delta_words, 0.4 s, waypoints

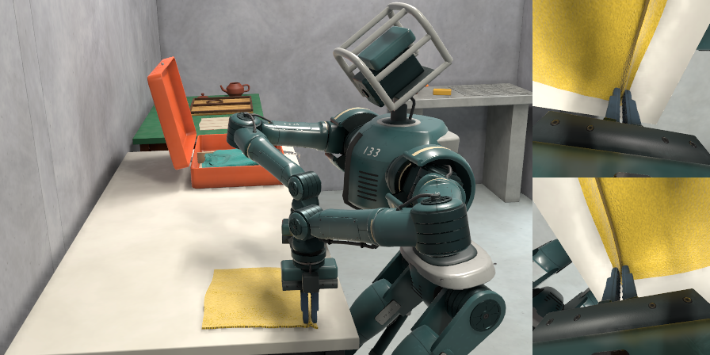R 75 671 1368, 1 100 0, -100 1 7, 6. L 68 671 1144, 1 100 0, 100 -1 3, 6. Base. Camera 688, -1 31 95, 100 3 0

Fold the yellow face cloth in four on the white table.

R left 15 up 31 away 1 tipright 7 open 1 L left 14 up 31 cw 1 tipright 7 open 1 B500500500
